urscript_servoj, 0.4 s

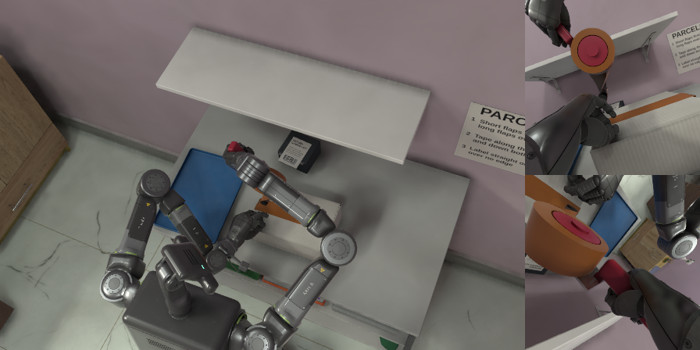R joints 122 25 -79 94 -92 62 92, 577 26 385, 94 22 -26, -34 66 -67, 0, tips 28 64 109, 22 47 81, 11 31 75, -8 27 73, -18 28 72. L joints 104 12 -119 132 0 -101 135, 448 -46 119, 61 -36 -70, -77 -6 -64, 2, tips 16 -46 122, 21 -76 125, 4 -50 125, -13 -59 122, -28 -61 110. Torso joints 181. Base. Camera -232 -532 1856, 42 28 -86, 37 -92 -11
servoj([2.1372, 0.4391, -1.3768, 1.6426, -1.6044, 1.0863, 1.6057]) # right
rq_move(255) # right
set_thumb([0.028, 0.064, 0.109]) # right
set_index([0.022, 0.047, 0.081]) # right
set_middle([0.011, 0.031, 0.075]) # right
set_ring([-0.008, 0.027, 0.073]) # right
set_little([-0.018, 0.028, 0.072]) # right
servoj([1.8195, 0.2162, -2.0708, 2.3089, 0.0082, -1.7699, 2.3632]) # left
rq_move(249) # left
set_thumb([0.016, -0.046, 0.122]) # left
set_index([0.021, -0.076, 0.125]) # left
set_middle([0.004, -0.050, 0.125]) # left
set_ring([-0.013, -0.059, 0.122]) # left
set_little([-0.028, -0.061, 0.110]) # left
set_torso([0.181])
set_base([0.000, 0.000, 0.0000])

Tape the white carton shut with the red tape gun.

servoj([2.0474, 0.7693, -1.2479, 1.7494, -1.4299, 1.0221, 1.4379]) # right
set_thumb([0.029, 0.082, 0.093]) # right
set_index([0.021, 0.042, 0.077]) # right
set_middle([0.013, 0.031, 0.066]) # right
set_ring([-0.008, 0.028, 0.071]) # right
set_little([-0.016, 0.028, 0.069]) # right
servoj([1.8088, 0.2154, -2.0798, 2.2953, 0.0047, -1.7537, 2.3702]) # left
rq_move(255) # left
set_thumb([0.016, -0.047, 0.122]) # left
set_index([0.021, -0.077, 0.125]) # left
set_middle([0.004, -0.047, 0.125]) # left
set_ring([-0.013, -0.060, 0.122]) # left
set_little([-0.028, -0.062, 0.110]) # left
set_base([0.000, 0.000, -0.0003])
